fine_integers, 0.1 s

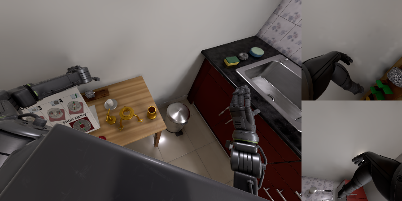R 428 -229 418, 88 -47 6, 41 82 40, 81, tips 13 -10 103, 18 89 104, 3 90 105, -11 90 102, -24 88 86. L 436 594 228, -15 53 -84, -72 -64 -27, 72, tips 12 3 104, 20 -82 105, 5 -82 105, -8 -34 55, -18 -33 50. Base. Head 19 59. Camera 115 23 779, 49 16 -86, 32 -95 0
42814,-22903,41775,6604,13614,-549,8060,1255,-1040,10328,1774,8903,10426,331,8965,10527,-1055,8995,10216,-2365,8788,8574,43607,59416,22774,-24471,10045,4934,7174,1250,276,10429,1989,-8153,10533,488,-8161,10540,-798,-3401,5545,-1758,-3301,4991,0,0,0,3235,10285

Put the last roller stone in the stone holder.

42850,-22882,41759,6607,13625,-549,8060,1252,-1034,10329,1776,8898,10428,330,8961,10528,-1056,8989,10218,-2364,8784,8576,43902,59232,15774,-24417,10159,4912,7198,1261,354,10434,1992,-8145,10534,485,-8161,10539,-799,-3401,5552,-1740,-3303,4998,-16,14,1,3245,10263
